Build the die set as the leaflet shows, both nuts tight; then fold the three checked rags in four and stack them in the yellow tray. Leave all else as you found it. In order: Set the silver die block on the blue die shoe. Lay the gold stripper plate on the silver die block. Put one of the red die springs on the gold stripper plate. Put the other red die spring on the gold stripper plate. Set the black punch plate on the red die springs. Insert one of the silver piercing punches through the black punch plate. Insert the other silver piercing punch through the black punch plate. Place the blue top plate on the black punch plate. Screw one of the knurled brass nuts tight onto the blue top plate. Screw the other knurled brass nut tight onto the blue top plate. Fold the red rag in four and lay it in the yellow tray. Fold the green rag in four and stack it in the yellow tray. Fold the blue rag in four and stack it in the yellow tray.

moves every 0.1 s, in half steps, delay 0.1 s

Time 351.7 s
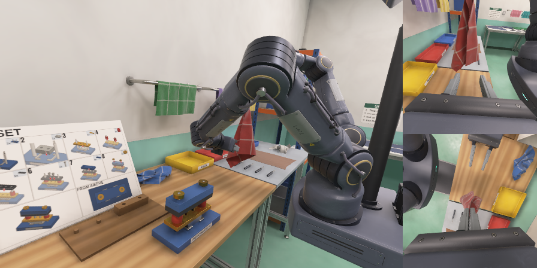C511 R553510477498600492402500522002e631465493 L536555449555535576581500441046e529490344

R496496498500470500500 L511502513
R498496498500470500500 L511502511
R498496498500470500500 L511504511502498500500
R496496498500468500500 L511504513502498500497
R496496498500468500500 L511504513
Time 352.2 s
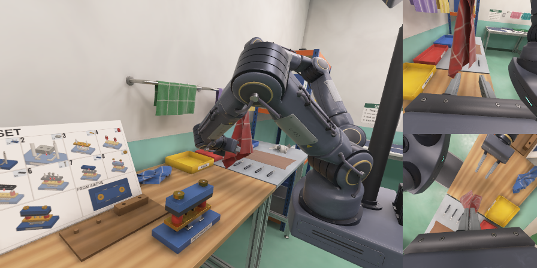C511 R552510476501600492400501493002e627467494 L539556452555534577581500442040e527492345

R498498498500470502500 L511504513502500498500
R498496498500470502500 L511502511
R498496500500470500500 L511502511502498500497
R496496498500470500500 L513504513
R496496498500470500500 L511504511
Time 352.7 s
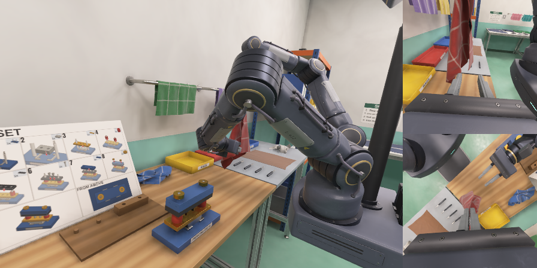C511 R550509476503600492406500465002e624469494 L541557456554532578582500443037e524495347

R498496498500470500500 L511504511500500498500
R498496498500470500500 L511504511
R498496498500472500500 L509504510502498500500
R498498498500478500500 L509502510502498500497
R500498500500484500500 L508500506
